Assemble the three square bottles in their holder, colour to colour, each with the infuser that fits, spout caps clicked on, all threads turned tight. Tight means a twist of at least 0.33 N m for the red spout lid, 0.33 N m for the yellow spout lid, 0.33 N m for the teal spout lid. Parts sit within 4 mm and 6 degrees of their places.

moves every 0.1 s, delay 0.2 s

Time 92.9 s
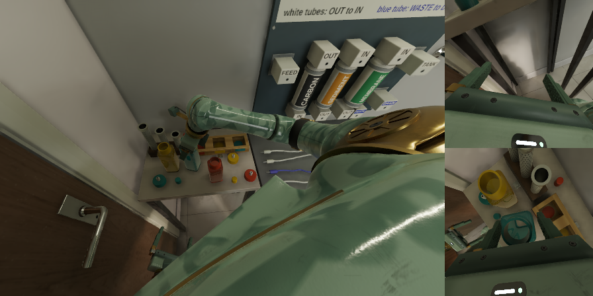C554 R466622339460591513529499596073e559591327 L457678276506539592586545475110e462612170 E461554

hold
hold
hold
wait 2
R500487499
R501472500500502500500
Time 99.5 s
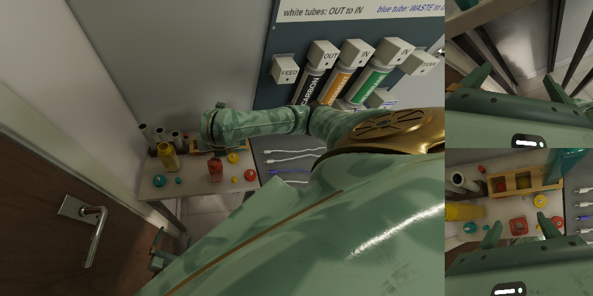C554 R493614330491591540598502519073e566581333 L457678276506539592586545475110e462612170 E461554

R499505497
hold
R500500500
hold
R500500500
hold
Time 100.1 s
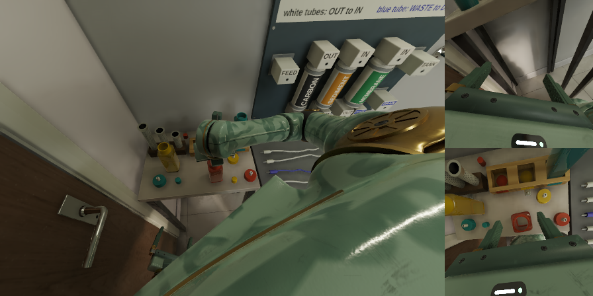C554 R492618328491591540598502519073e563585331 L457678276506539592586545475110e462612170 E461554

hold
R501507500
R501515500499500500500
R501524499
R501528500
R501530500
R500529500
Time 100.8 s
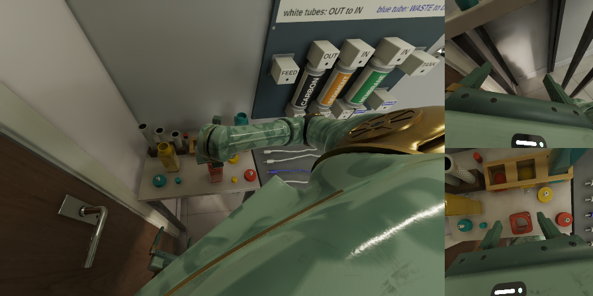C554 R492623328491592539598502519073e565588328 L457678276506539592586545475110e462612170 E461554

R500523499500500500500
R500516499
R500508499
hold
hold
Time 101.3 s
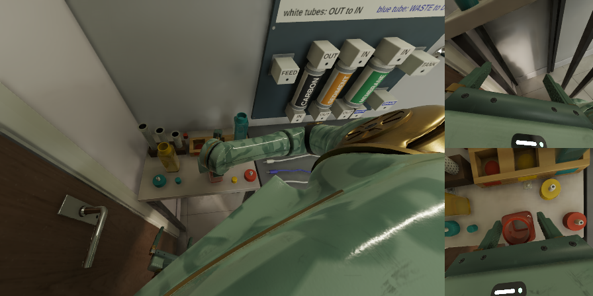C554 R492637328491592539598502519073e568591324 L457678276506539592586545475110e462612170 E461554

R500499500500500500469
hold
hold
hold
hold
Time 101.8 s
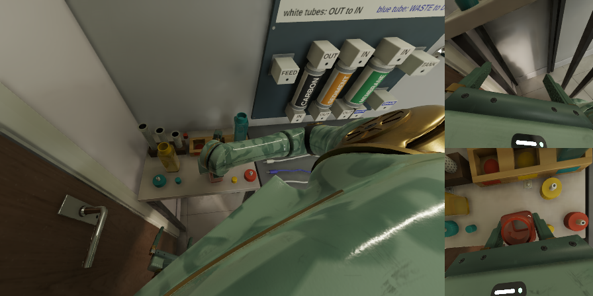C554 R492637328491592539598502519052e568591324 L457678276506539592586545475110e462612170 E461554

hold
R499486502
R497473507
R488469523500502500500
R478473541500504500500
R471479552500504500500e473491514
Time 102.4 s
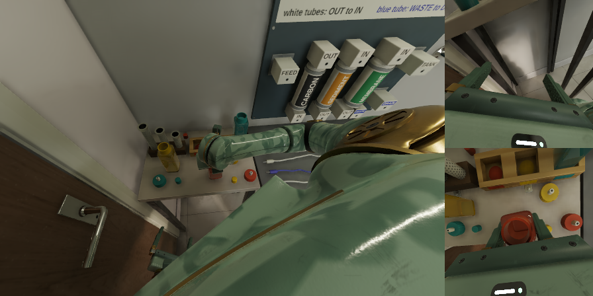C554 R491630330491592539598502519052e567590325 L457678276506539592586545475110e462612170 E461554

R470485554500504500500e471494511
R473491549500504500500
R476495543501503501500
R482502532501502501500
R489508521
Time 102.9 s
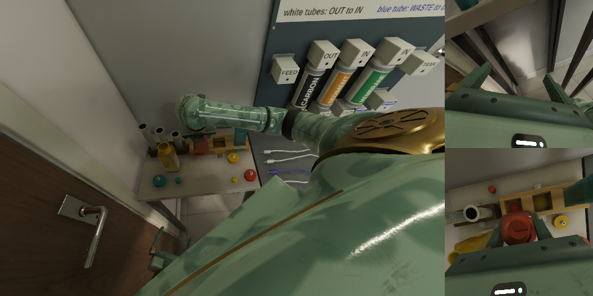C554 R477622355495592539599501511052e554586332 L457678276506539592586545475110e462612170 E461554

R495510510
R498508504
R500505500
hold
R500500499500501500500
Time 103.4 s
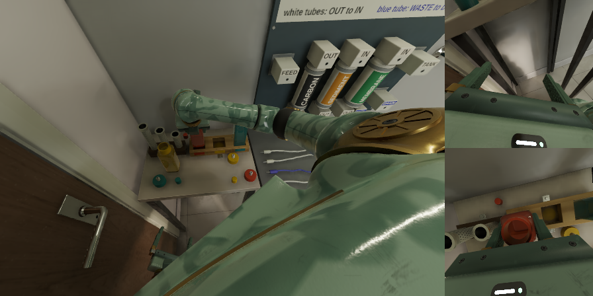C554 R473625364494592539599502510052e548585333 L457678276506539592586545475110e462612170 E461554

hold
hold
hold
R501503500
R500506500
R500511500
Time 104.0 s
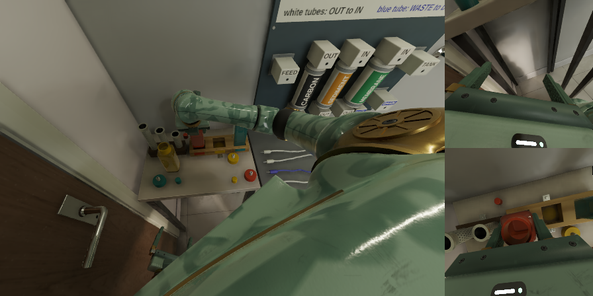C554 R473625363494592539600502509052e548586332 L457678276506539592586545475110e462612170 E461554

R500514499
R501515499501499500500
R500514499
R500512500
R500509500
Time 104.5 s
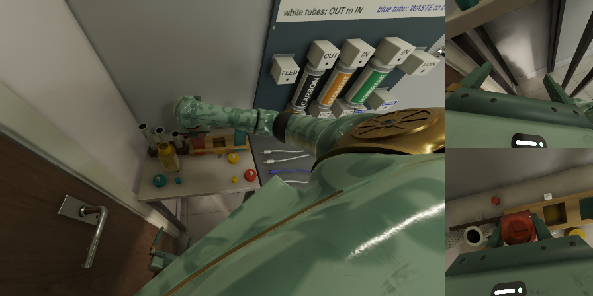C554 R473631363494592540600502510052e548587331 L457678276506539592586545475110e462612170 E461554

hold
hold
hold
R500500500
hold
hold
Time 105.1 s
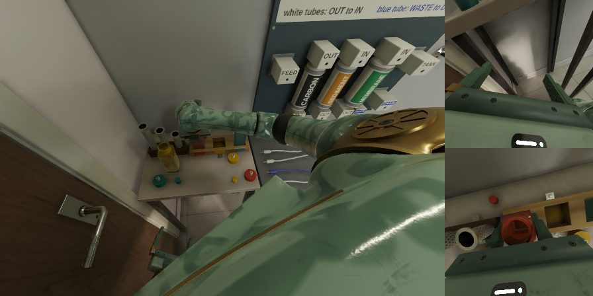C554 R473635364494591540599502510052e548588330 L457678276506539592586545475110e462612170 E461554

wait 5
R500500500500500500514
hold
hold
hold
R500496499
R500485499
R500470499
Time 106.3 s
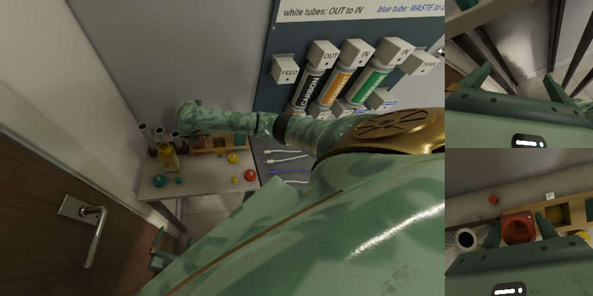C554 R473635364494592540599502510066e548588330 L457678276506539592586545475110e462612170 E461554

R500454499
R497446497499495499507
R486456488496479498500
R475472477493463496500
R469485470493453497500e487498501
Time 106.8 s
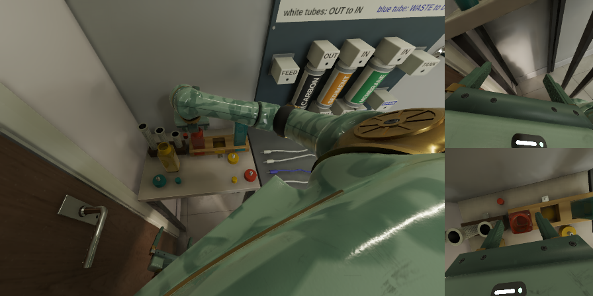C554 R473618363493592539599502513068e548583334 L457678276506539592586545475110e462612170 E461554

R468491469495450499500e487504497
R468494468497449502500e488507494
R468494470499450504500e488508493
R471495472501455506500
R475497476503462507500
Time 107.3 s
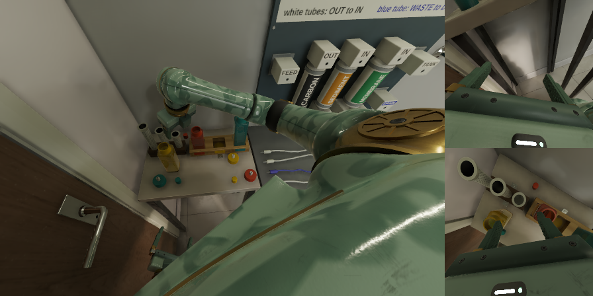C554 R458609349473595518561502579073e541582335 L457678276506539592586545475110e462612170 E461554

R481499481503470507500
R487503486502478505500
R492505492502487503500
R496506497501494502500
R499504499
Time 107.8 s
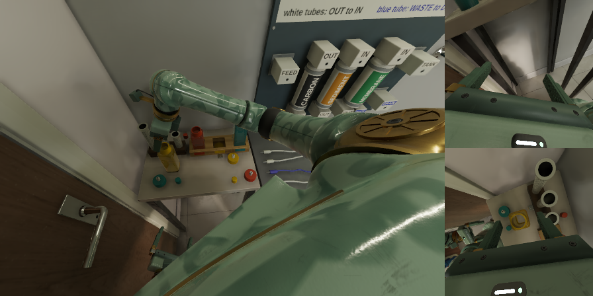C554 R446608337458591500502500600073e537585332 L457678276506539592586545475110e462612170 E461554

hold
hold
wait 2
R501507500500501500500
R501515500
R501523499500501500500
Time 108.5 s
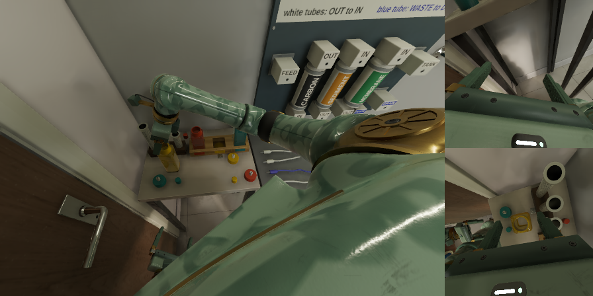C554 R445610337456590499497499600073e537587331 L457678276506539592586545475110e462612170 E461554

R500528500500501500500
R500531500e503515487
R500530500e503514487
R501524499e503510490
R501516500
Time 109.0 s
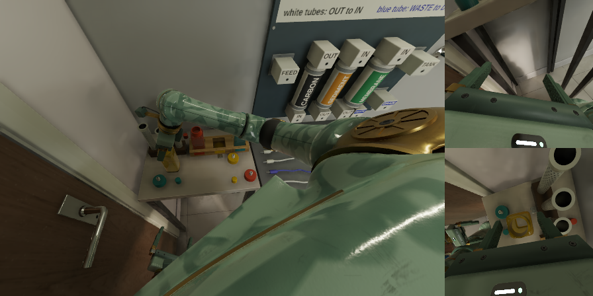C554 R445622337457590500498500600073e538592326 L457678276506539592586545475110e462612170 E461554

R500508500
hold
hold
R501499500500500500469
hold
